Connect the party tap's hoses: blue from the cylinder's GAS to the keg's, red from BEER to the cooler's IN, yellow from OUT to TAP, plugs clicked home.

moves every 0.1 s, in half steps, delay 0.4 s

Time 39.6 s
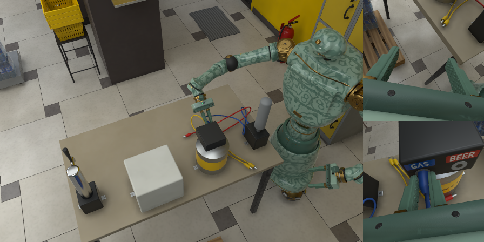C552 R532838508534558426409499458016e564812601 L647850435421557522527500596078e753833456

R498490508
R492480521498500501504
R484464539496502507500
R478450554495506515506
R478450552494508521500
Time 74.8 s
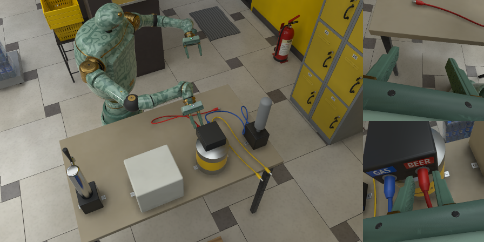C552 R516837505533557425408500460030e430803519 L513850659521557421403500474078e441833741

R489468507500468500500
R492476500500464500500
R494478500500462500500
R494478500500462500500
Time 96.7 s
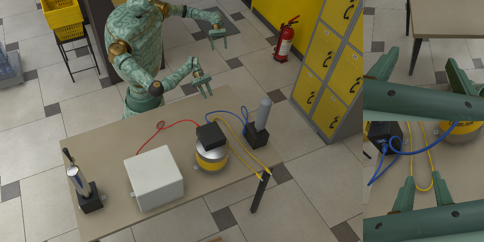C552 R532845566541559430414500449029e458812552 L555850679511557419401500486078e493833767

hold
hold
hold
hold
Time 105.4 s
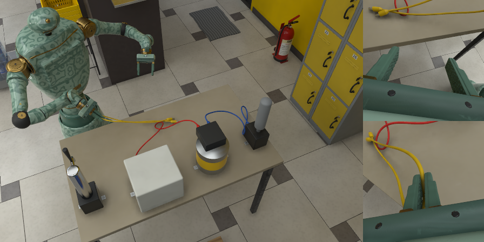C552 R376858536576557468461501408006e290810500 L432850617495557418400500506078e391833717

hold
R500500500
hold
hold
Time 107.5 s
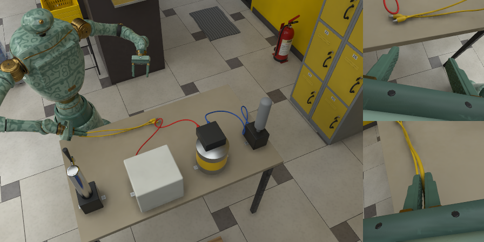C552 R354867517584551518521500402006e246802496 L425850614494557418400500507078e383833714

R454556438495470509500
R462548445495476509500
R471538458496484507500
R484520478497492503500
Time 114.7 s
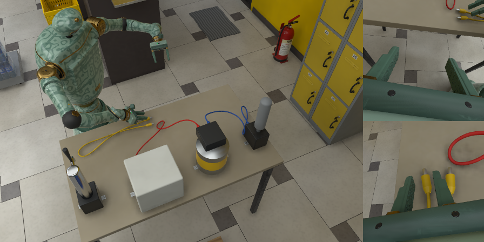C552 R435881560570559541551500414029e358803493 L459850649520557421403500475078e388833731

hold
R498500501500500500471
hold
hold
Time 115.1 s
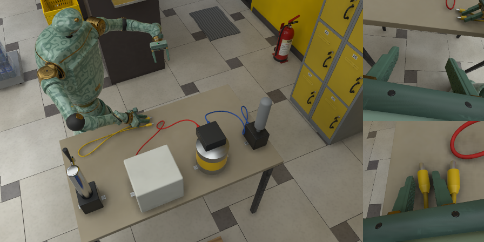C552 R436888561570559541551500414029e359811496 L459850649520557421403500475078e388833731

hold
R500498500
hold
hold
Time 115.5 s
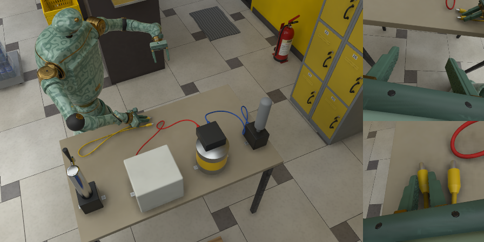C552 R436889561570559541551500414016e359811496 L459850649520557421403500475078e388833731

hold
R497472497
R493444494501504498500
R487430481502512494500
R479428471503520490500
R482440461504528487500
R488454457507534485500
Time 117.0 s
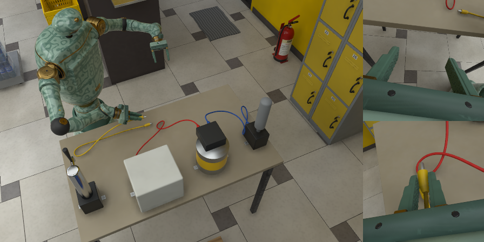C552 R431864543591542508509500400016e344807486 L459850649520557421403500475078e388833731

R510496453504538495500e517524513
R514500452502540499500
R517506451503540503500
R521512452505538506500
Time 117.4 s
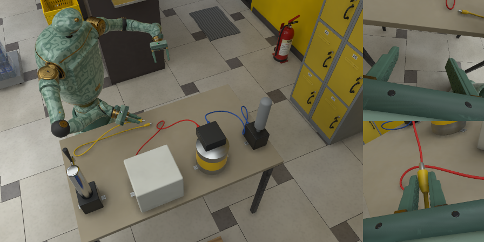C552 R431860534593534484482503402016e342812487 L459850649520557421403500475078e388833731

R524516449504536507500
R527518445505536510500
R532520443507538511500
R534522441509536513500
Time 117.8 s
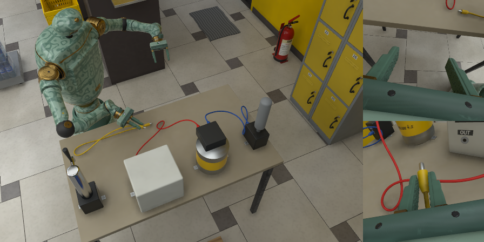C552 R435860523584535459454506411016e346817490 L459850649520557421403500475078e388833731

R536524442509534513500
R537524440511536514500
R537526438511536512500e549496538
R537524440511532512500
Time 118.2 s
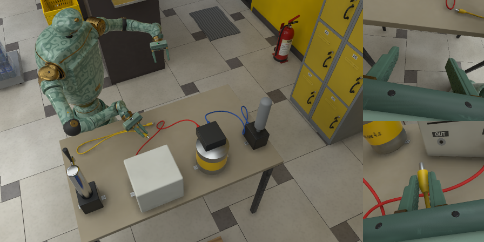C552 R441865510567542439431505427016e353821495 L459850649520557421403500475078e388833731

R529520452510526509500
R520514466507520506500
R513506483503512503500
hold
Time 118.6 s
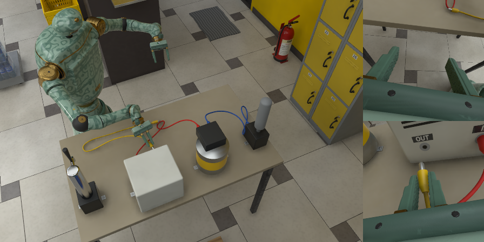C552 R450870497544552427414501448016e362822503 L459850649520557421403500475078e388833731

hold
hold
hold
hold
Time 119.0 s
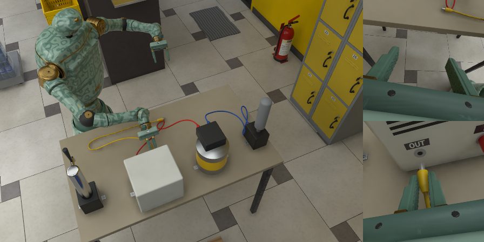C552 R454873491532557425408499460016e370822510 L459850649520557421403500475078e388833731

hold
R505506483
R512512468502500499500
R514512467
R511506472501500498500
R509500476
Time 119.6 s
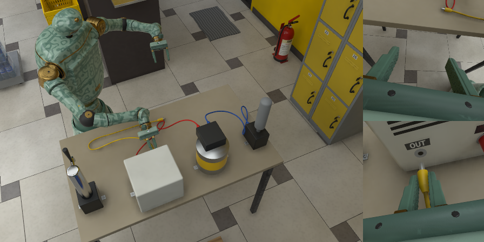C552 R454873491533557425409499460016e370822510 L459850649520557421403500475078e388833731

R509498478
R507498477
R510498474
R510498474
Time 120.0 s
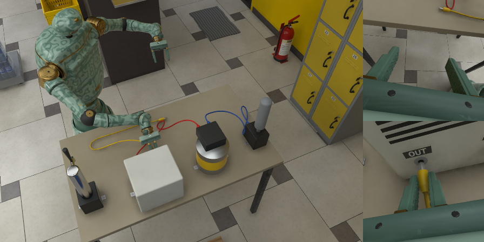C552 R457876484533558425408500460016e371821511 L459850649520557421403500475078e388833731

R511498470
R511500470
R507498477
R505498485
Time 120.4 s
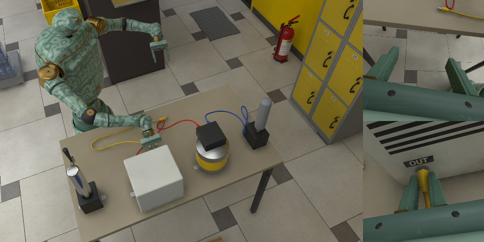C552 R459875480533558426408500460016e372820512 L459850650520557421403500475078e388833731

R500498492
R498498499
R497498503
R496498505
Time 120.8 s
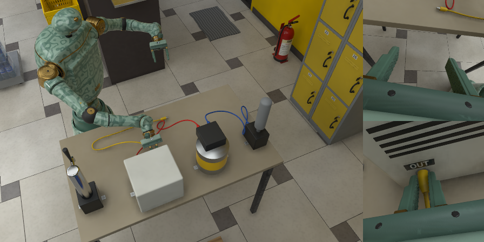C552 R459876479532559426408500460016e373820513 L459850650520557420403500475078e388833731

hold
hold
R496498505500502500513
hold
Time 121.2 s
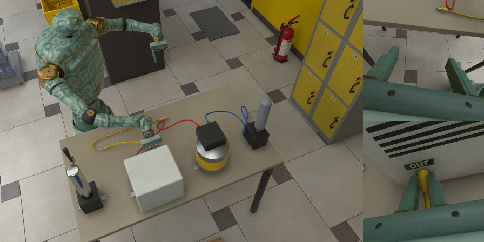C552 R459876479533558426408501460016e372821512 L459850649520557421403500475078e388833731

hold
hold
R496490507
R492472521
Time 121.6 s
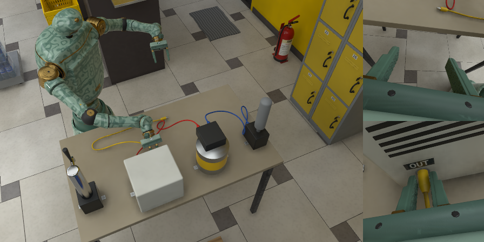C552 R459876480533558425408501460030e372821512 L459850649520557421403500475078e388833731

R489458536500492500504
R488450553500482500500e475480463
R493456558498474499508e475480465
R499474558498468501500
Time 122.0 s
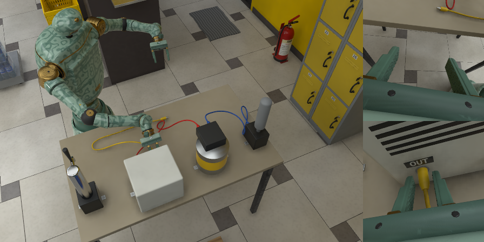C552 R458875481533558425408501460029e372821512 L459850649520557421403500475078e388833731

R502490555499464502504
R504494556500462500500
R502494557500462500504
R502494557500464500500
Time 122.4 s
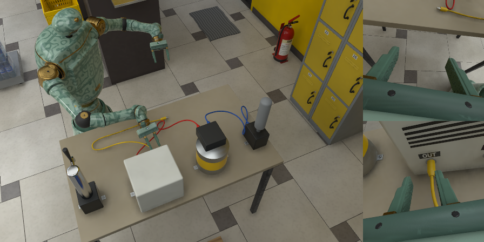C552 R456865493544557431415501447037e367817505 L459850649520557421403500475078e388833731

R502496557500464500504
R501498559500462500500
R499498558500462500504
R499500558500464500500
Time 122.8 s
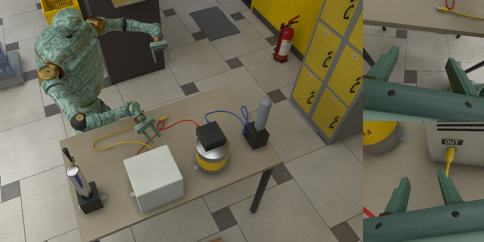C552 R456864505561558446434500425045e362816500 L459850649520557421403500475078e388833731

R499502558501464498504
R499504558501462498500
R499506558500462500504e498488493
R497506560500464500500
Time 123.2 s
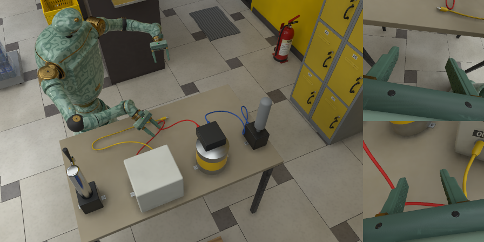C552 R457863517572558462454500411053e359814497 L459850649520557421403500475078e388833731

R497506560500464500504
R497508560500462500500
R497510560500462500504
R495512557500464500500
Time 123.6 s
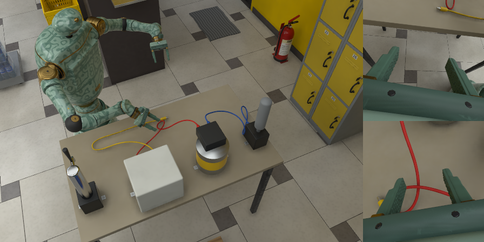C552 R456865531581557486483500401061e358813495 L459850649520557421403500475078e388833731

R495510557501464498504
R495512559500464500500
R495512553500468500500
R496512543500474500500
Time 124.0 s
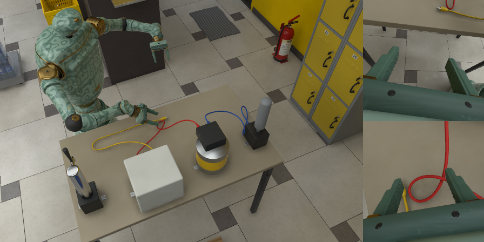C552 R455867544581557509511500401069e358811495 L459850649520557421403500475078e388833731

R496510526500482500500
hold
R498498501500498500503
hold
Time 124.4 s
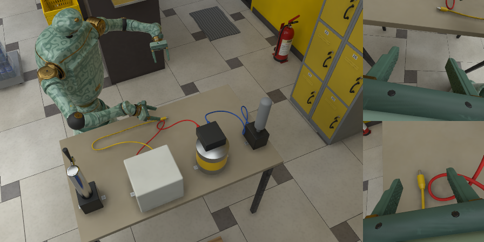C552 R454870556577557529535499406073e361810497 L459850649520557421403500475078e388833731

hold
R500500500
hold
hold
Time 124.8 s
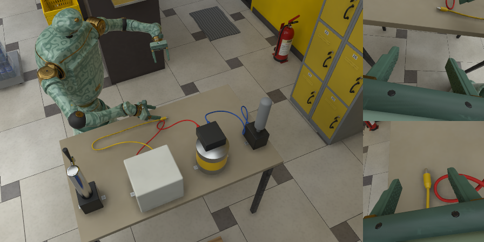C552 R454871558575557533541499409076e362809497 L459850649520557421403500475078e388833731

hold
R512522508499504502460
R525546516499506504460
R530558519499506504464
R528562517499506504500
R518554510
R509542505
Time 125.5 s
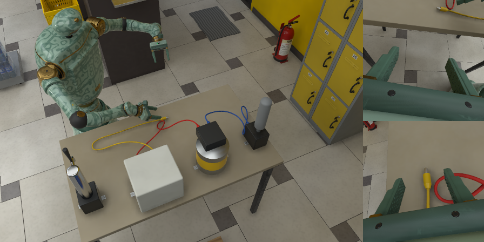C552 R456874559575558532539500408050e364810499 L459850649520557421403500475078e388833731

R502524501500502500500
hold
hold
hold
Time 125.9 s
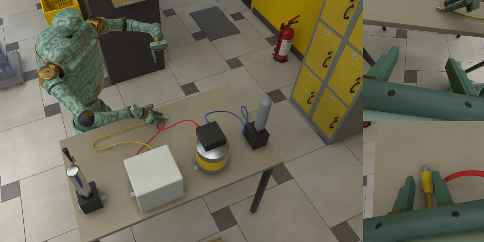C552 R461887562575560529537500407029e369819507 L459850649520557421403500475078e388833731

R500500500500500500471
hold
hold
hold
hold
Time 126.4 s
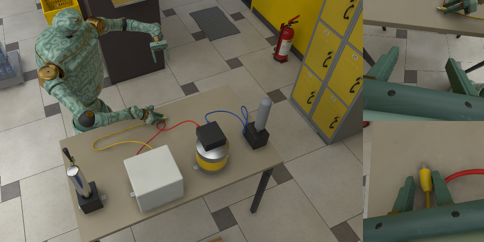C552 R461889562575560529536500407029e369821508 L459850649520557421403500475078e388833731

hold
R494472498
R488444492500502500500
R467432478500510500500
R447434461502520501500
R433446444502528501500
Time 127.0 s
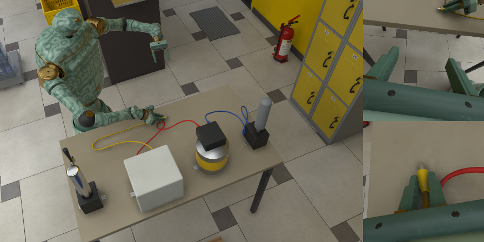C552 R461888562575560529536500407016e369821509 L459850649520557421403500475078e388833731

R429462431500532500500
R428474420500532500500
R428482414500532500500
R429488408500534500500
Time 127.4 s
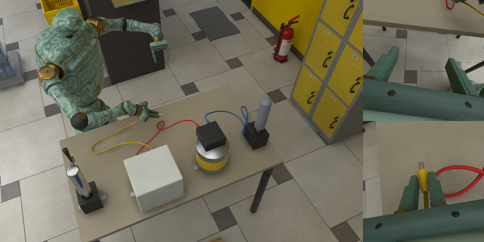C552 R455875557577560523528500404016e363814500 L459850649520557421403500475078e388833731

R430494406500536500500
R429496403498534499500
R429494402498534499500
R429494403500536500500
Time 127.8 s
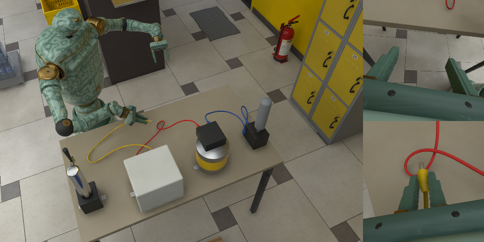C552 R437869538580560502502501400016e347813489 L459850649520557421403500475078e388833731

R428494405500534500500
R425496409498534499500
R422498412498534499500
R421500414500534500500
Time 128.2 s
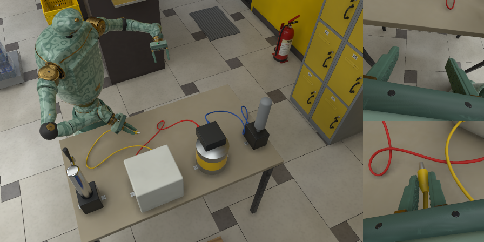C552 R422867517578559481476500403016e329812483 L459850649520557421403500475078e388833731

R421504414500534500500
R423506414500534500500
R421506414498534499500
R421508416498534501500
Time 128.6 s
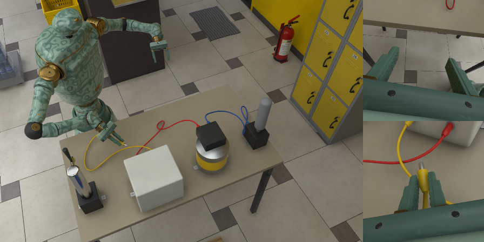C552 R406866498571559462452501412016e313807481 L459850649520557421403500475078e388833731

R422512418499534502500
R422514418500534500500
R424514421500532500500
R431512429500528500500
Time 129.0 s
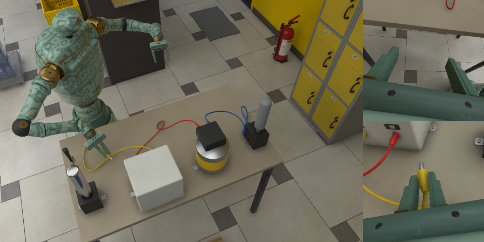C552 R389868479559559445431501427016e300802482 L459850649520557421403500475078e388833731

R441510440500524500500
R450510450499522502500
R460508459499518502500
R475502478
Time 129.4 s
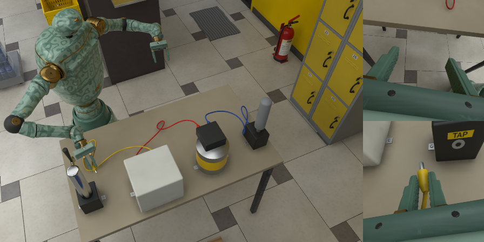C552 R372871461544559432416501446016e292797483 L459850649520557421403500475078e388833731

R492500493500502500500
hold
hold
hold
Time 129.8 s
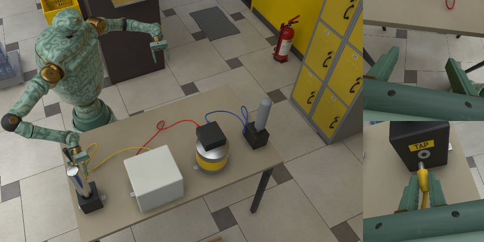C552 R363873451534559426409500459016e289795484 L459850649520557421403500475078e388833731

hold
hold
hold
hold
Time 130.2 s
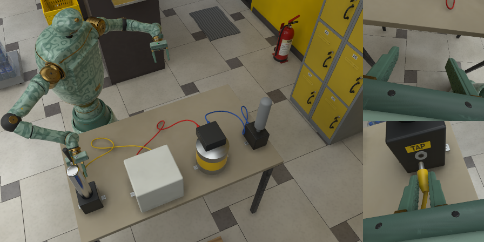C552 R362873450533559426408500460016e288795484 L459850649520557421403500475078e388833731

R503510489
R509518476500502500500
R511514472
R510506474
R509500478
